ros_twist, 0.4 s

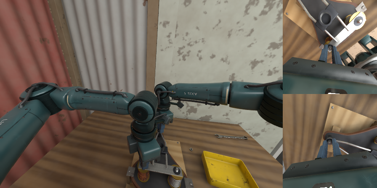R 513 -6 115, 1 0 -100, -86 -50 0, 17. L 323 47 141, 1 0 -100, -86 -50 0, 15. Base. Camera 120 17 469, 90 17 -40, 18 -98 0

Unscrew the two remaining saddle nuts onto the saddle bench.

right_twist: {linear: {x: 0.001, y: 0.001, z: -0.001}, angular: {x: 0.00, y: 0.00, z: 0.04}}
right_gripper: {position: 0.000}
left_twist: {linear: {x: 0.001, y: 0.000, z: -0.001}, angular: {x: 0.00, y: 0.00, z: 0.04}}
left_gripper: {position: 0.000}
cmd_vel: {linear: {x: 0.000, y: 0.000}, angular: {z: 0.000}}
